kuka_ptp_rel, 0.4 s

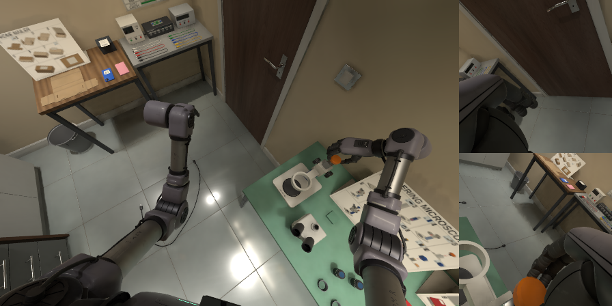R joints 39 26 72 59 -103 -70, 572 -374 294, -1 0 -100, 29 96 0, 35, tips 15 23 124, 23 72 126, 5 72 125, -12 66 122, -32 67 109. L joints 26 -2 108 -2 -96 -1, 565 262 351, 0 0 -100, -100 0 0, 96, tips 15 12 123, 26 -105 124, 5 -106 125, -16 -106 122, -40 -102 103. Torso joints 611. Base. Head 13 65. Camera 218 14 922, 40 9 -91, 23 -97 0

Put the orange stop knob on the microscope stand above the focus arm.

R: PTP_REL {A1 0.03, A2 -0.10, A3 -0.24, A4 -0.13, A5 0.12, A6 -0.17}
R: GRIP(19.8)
